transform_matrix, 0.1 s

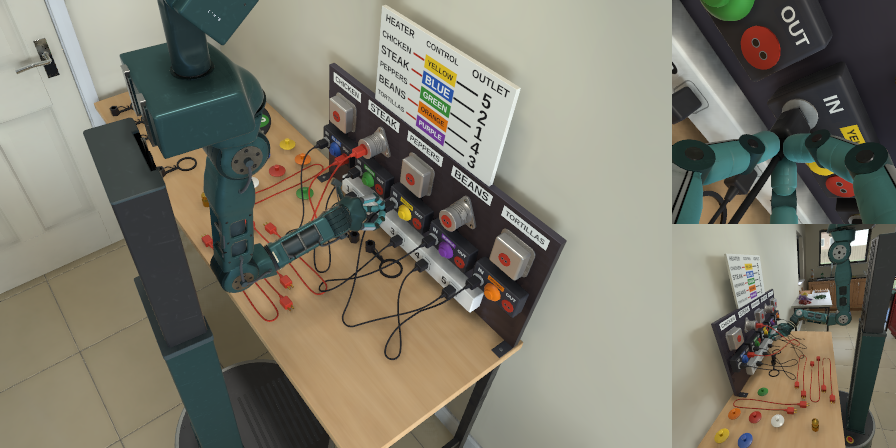R 487 95 183, 91 11 -40, 31 -83 46, 6, tips 0 -13 151, 8 4 150, -11 6 151. Base. Camera -155 -804 1308, 33 59 -73, 88 -48 1
matrix: 0.277 0.305 0.911 0.487 0.542 -0.833 0.114 0.095 0.793 0.462 -0.396 0.183; gripper: 0.006; thumb: 0.000 -0.013 0.151; index: 0.008 0.004 0.150; middle: -0.011 0.006 0.151
base: 0.000 0.000 0.000

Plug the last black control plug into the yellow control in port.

matrix: 0.275 0.303 0.912 0.501 0.542 -0.833 0.113 0.096 0.794 0.463 -0.393 0.186; gripper: 0.002; thumb: 0.000 -0.011 0.150; middle: -0.008 0.004 0.149
